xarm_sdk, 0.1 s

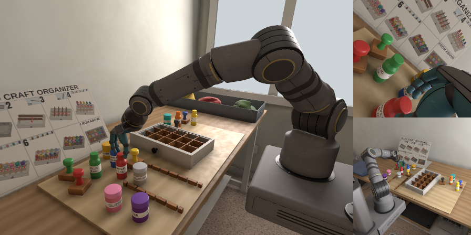R 561 232 101, 0 0 -100, 98 -18 0, 36, tips 13 15 104, 18 64 105, 4 64 105. Base. Camera 121 638 421, 48 -82 -32, -86 -52 4
arm.set_servo_cartesian([561.2, 231.9, 100.9, -179.9, 0.0, 79.9])
arm.set_gripper_position(380)
arm.move_thumb(12.8, 15.0, 104.4)
arm.move_index(17.7, 63.6, 105.2)
arm.move_middle(3.5, 63.6, 104.9)
base.move(0.0, 0.0, 0.0)

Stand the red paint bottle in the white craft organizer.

arm.set_servo_cartesian([561.5, 231.5, 90.3, -180.0, -0.1, 79.9])
arm.set_gripper_position(377)
arm.move_thumb(12.2, 14.9, 104.4)
arm.move_index(17.6, 63.7, 105.2)
arm.move_middle(3.6, 63.6, 104.8)
base.move(0.1, 0.1, 0.0)
